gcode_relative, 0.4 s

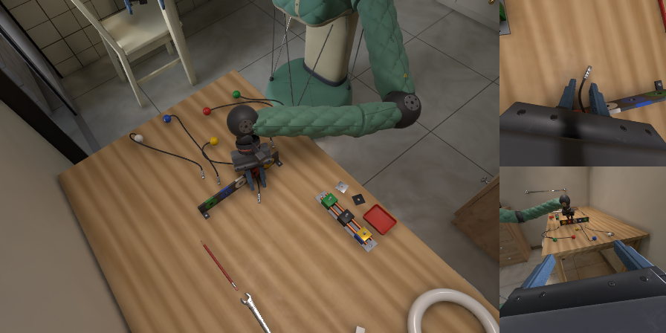R 681 -247 948, 35 92 -16, 93 -32 18, 110. L 834 525 782, 23 44 -87, 88 -47 0, 26. Camera 1079 893 1642, -27 -43 -86, -74 66 -10

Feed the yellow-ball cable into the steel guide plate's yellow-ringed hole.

T1 G91 G1 X0.2 Y0.7 Z0.0
T2 G91 G1 X0.2 Y2.6 Z-8.8 A-0.3 B0.1 C-0.4 S25.8
